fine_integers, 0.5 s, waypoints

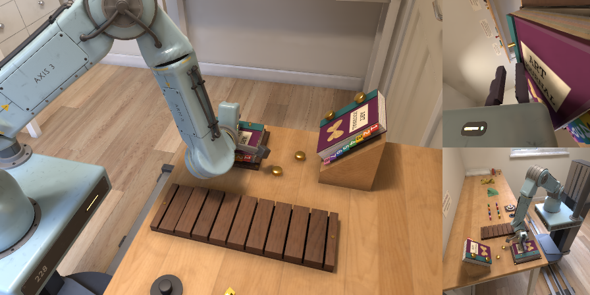R 450 399 54, 2 95 -32, -1 -32 -95, 18. Base. Camera 653 -278 611, -26 70 -66, 95 29 -6
45034,39879,5396,-18971,175,-125,1800,0,0,0

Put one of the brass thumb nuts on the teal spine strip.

44999,39672,6330,-19088,-104,-332,4200,-3,-3,-1
